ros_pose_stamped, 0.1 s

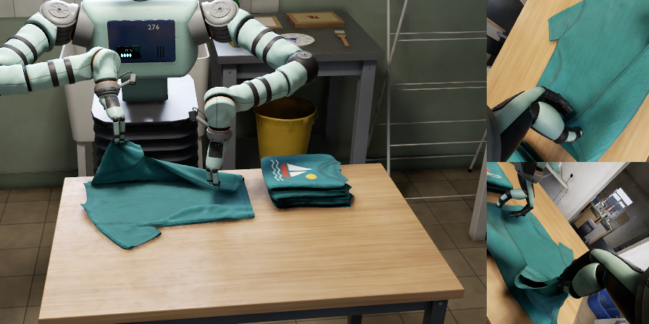R 391 -67 144, 3 0 -100, 98 20 3, 0, tips 12 35 103, 17 46 105, 4 45 104. L 445 181 57, -50 15 -85, -82 24 52, 30, tips 13 -19 104, 18 -61 105, 3 -62 105. Base. Camera 2079 33 941, -88 12 -46, 12 99 2
right_pose: {position: {x: 0.3914, y: -0.0669, z: 0.1443}, orientation: {x: 0.630, y: 0.776, z: 0.011, w: 0.011}}
right_gripper: {position: 0.0000}
right_thumb: {thumb_x: 0.0122, thumb_y: 0.0346, thumb_z: 0.1032}
right_index: {index_x: 0.0169, index_y: 0.0462, index_z: 0.1050}
right_middle: {middle_x: 0.0041, middle_y: 0.0453, middle_z: 0.1044}
left_pose: {position: {x: 0.4448, y: 0.1814, z: 0.0575}, orientation: {x: 0.578, y: -0.769, z: -0.219, w: 0.161}}
left_gripper: {position: 0.0299}
left_thumb: {thumb_x: 0.0126, thumb_y: -0.0189, thumb_z: 0.1044}
left_index: {index_x: 0.0176, index_y: -0.0609, index_z: 0.1052}
left_middle: {middle_x: 0.0034, middle_y: -0.0618, middle_z: 0.1053}
base: {forward: 0.0000, left: 0.0000, turn_left: 0.000}

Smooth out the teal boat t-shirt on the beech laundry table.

right_pose: {position: {x: 0.3915, y: -0.0669, z: 0.1443}, orientation: {x: 0.630, y: 0.776, z: 0.011, w: 0.011}}
right_thumb: {thumb_x: 0.0147, thumb_y: 0.0466, thumb_z: 0.0982}
right_index: {index_x: 0.0166, index_y: 0.0359, index_z: 0.1008}
right_middle: {middle_x: 0.0041, middle_y: 0.0419, middle_z: 0.1029}
left_pose: {position: {x: 0.4404, y: 0.1686, z: 0.0510}, orientation: {x: 0.572, y: -0.773, z: -0.224, w: 0.162}}
left_gripper: {position: 0.0282}
left_thumb: {thumb_x: 0.0126, thumb_y: -0.0179, thumb_z: 0.1044}
left_index: {index_x: 0.0186, index_y: -0.0609, index_z: 0.1053}
left_middle: {middle_x: 0.0032, middle_y: -0.0611, middle_z: 0.1053}
base: {forward: 0.0000, left: -0.0002, turn_left: 0.000}
